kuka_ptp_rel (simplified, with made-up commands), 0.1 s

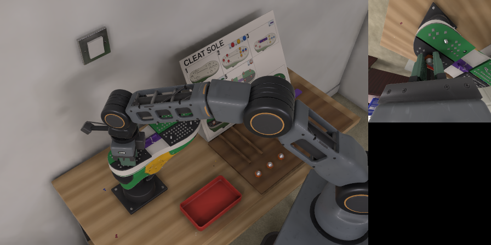R joints -18 43 68 0 69 171, 598 180 229, 0 0 -100, 46 -89 0, 18. Torso joints 516. Camera 141 633 1118, 34 -54 -77, -85 -52 -1

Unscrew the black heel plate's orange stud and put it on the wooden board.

PTP_REL {A1 0.09, A2 -0.12, A3 0.20, A4 0.22, A5 -0.23, A6 -12.05}
GRIP(0.0)
